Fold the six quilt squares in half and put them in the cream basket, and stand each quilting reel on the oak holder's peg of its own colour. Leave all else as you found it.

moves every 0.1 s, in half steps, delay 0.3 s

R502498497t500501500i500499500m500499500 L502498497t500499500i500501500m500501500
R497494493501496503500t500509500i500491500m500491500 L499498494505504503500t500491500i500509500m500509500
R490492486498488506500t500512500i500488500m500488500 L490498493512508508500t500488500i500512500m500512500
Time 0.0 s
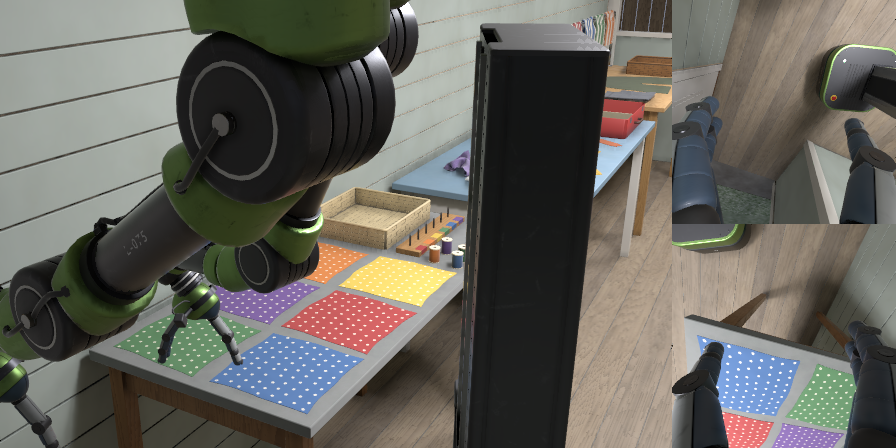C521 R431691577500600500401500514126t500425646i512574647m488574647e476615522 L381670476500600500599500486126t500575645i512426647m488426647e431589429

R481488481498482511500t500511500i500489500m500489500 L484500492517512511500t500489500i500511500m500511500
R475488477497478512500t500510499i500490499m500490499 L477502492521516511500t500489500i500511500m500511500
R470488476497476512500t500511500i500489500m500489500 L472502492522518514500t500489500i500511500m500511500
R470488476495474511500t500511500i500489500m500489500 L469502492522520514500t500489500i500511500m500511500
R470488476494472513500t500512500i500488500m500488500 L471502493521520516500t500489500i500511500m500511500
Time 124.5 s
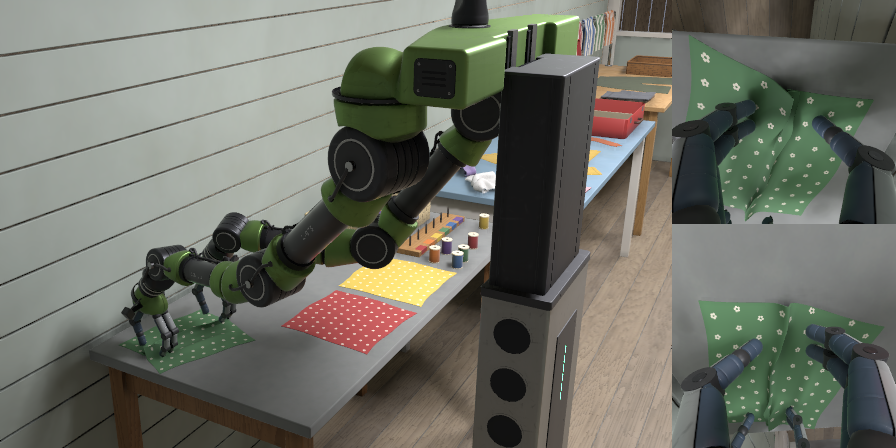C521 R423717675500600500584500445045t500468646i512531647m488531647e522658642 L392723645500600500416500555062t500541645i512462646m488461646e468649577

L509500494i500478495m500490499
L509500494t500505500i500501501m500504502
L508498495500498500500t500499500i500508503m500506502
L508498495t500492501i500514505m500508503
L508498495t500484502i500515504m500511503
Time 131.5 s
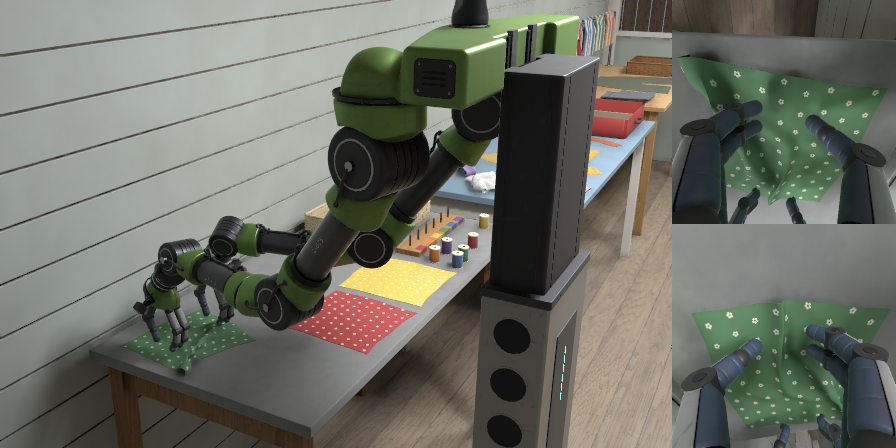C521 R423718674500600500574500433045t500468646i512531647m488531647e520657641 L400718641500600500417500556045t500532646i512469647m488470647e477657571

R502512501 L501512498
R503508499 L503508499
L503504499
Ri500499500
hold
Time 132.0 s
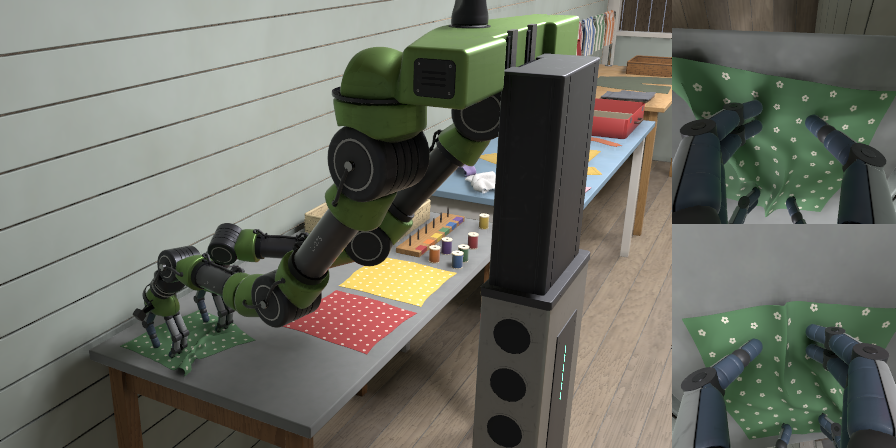C521 R422723674500600500573499431046t500468646i512531647m488531647e518656641 L399722642500600500418500557045t500532646i512469647m488470647e476656572

hold
Rt500505500i500495500m500495500 Lt500494500i500506500m500506500
hold
Rt500505500 Lt500494500
Rt500505500i500495500m500495500 Lt500494500i500506500m500506500
Rt500505500i500495500m500495500 L500502500t500494500i500506500m500506500
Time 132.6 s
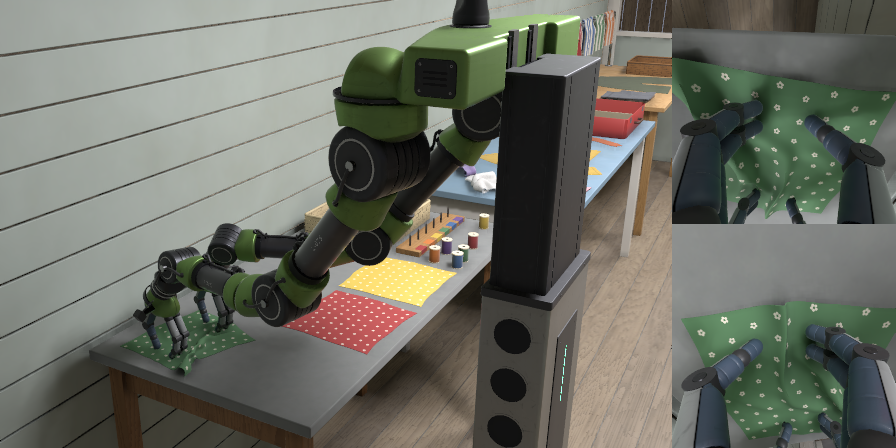C521 R422723674500600499573499431043t500470646i512530646m488530647e518655641 L399723642500600500418500557042t500529646i512470647m488471647e475656572

Rt500505500 Lt500494500i500507500m500506500
Rt500505500i500495500m500494500 Lt500494500i500502499m500506500
Rt500505500i500494500 Lt500494500m500506500
Rt500505500m500499500 Lt500494500m500506500
Rt500505500i500499500 Lt500494500m500506500
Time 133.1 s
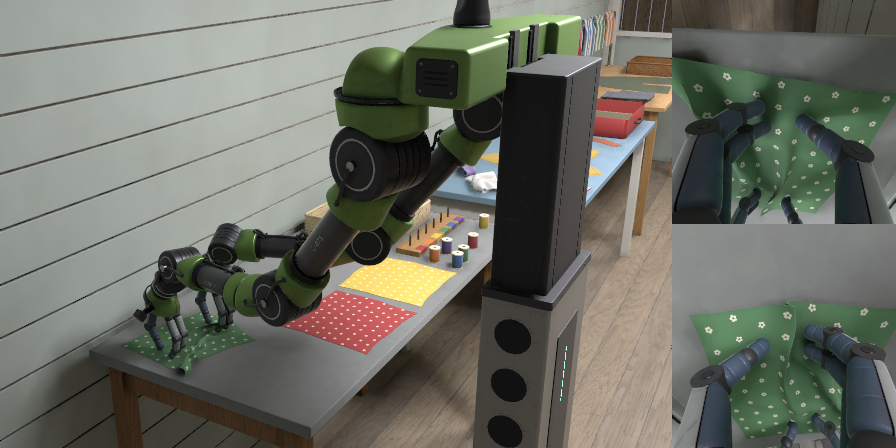C521 R423723674501600499573499431035t500477646i512529647m488529647e518655641 L399723642500600500418500557027t500520646i512472648m488480647e475656572

Rt500505500 Lt500494500i500501500m500506500
Rt500505500i500498499 Lt500494500m500502499
Rt500506500 Lt500494500
Rt500506500i500499500 Lt500494500
R502506501t500506500m500499500 Lt500493499
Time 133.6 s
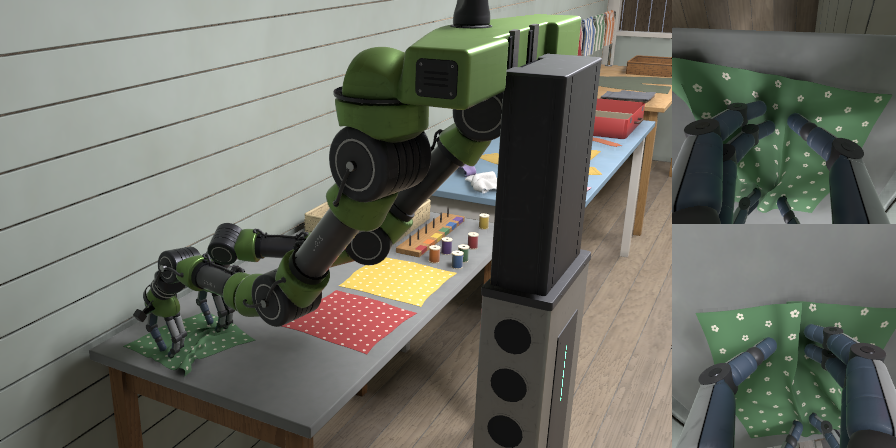C521 R422723674501600499573499431028t500484646i512529647m488529647e518655641 L399723642500600500418500557016t500512646i512473647m488484648e475656572

R503506499t500506500 Lt500493499
Rt500506500 Lt500496498i500503499m500503499
Rt500507499m500499499 Lt500494497i500506499m500506499
Rt500507499 Lt500492496i500508499m500508498
Rt500505498i500495499m500496499 Li500507499
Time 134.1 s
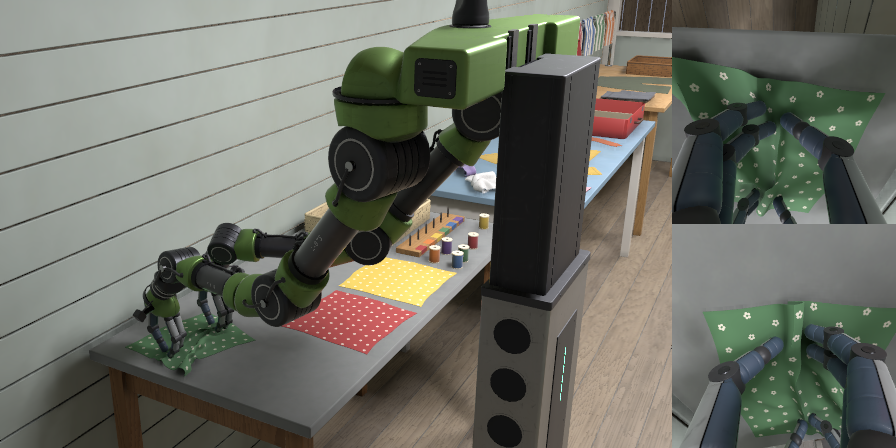C521 R422723674500600499573499431022t500491646i512530647m488531647e518655641 L399723642500600501418500557008t500504646i512473647m488485647e475656572

Rt500506497i500493499m500493499
Rt500506496i500491499m500492499 Li500504499m500507498
Ri500492499
hold
Lt500495498
